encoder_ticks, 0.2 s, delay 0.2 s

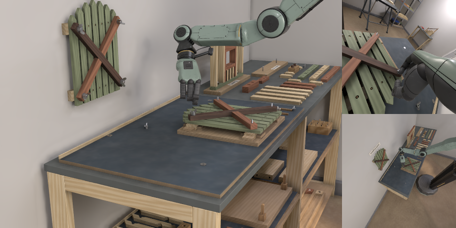R joints 0 41 45 33 -103 -116, 637 97 103, 0 1 -100, -48 88 0, 11, tips 22 34 129, 24 76 131, 8 52 89, -13 48 80. Torso joints 801. Base. Camera -33 1626 580, 43 -86 -29, -90 -44 -2
2051,2516,2556,2424,872,725,11,22,34,129,24,76,131,8,52,89,-13,48,80,801,0,0,2048

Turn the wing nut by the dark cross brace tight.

2022,2533,2520,2407,863,674,8,22,37,129,24,74,131,8,52,90,-14,48,80,801,0,0,2048
